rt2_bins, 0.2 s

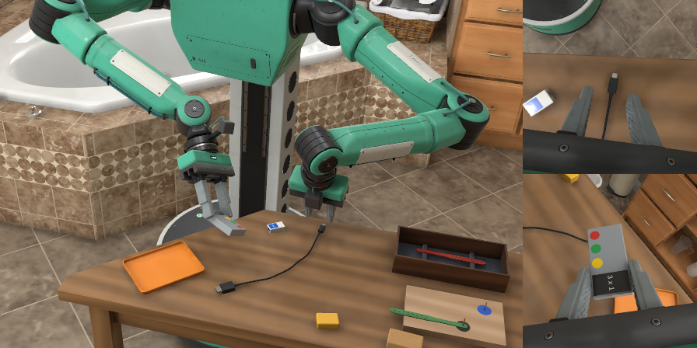R 625 213 910, 58 55 -59, 81 -36 46, 41. L 467 376 855, -34 -1 -94, -3 100 0, 37. Camera 1556 672 1695, -77 -31 -55, -39 92 4

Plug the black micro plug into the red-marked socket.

0 128 128 128 128 128 128 182 125 130 118 128 128 126 183
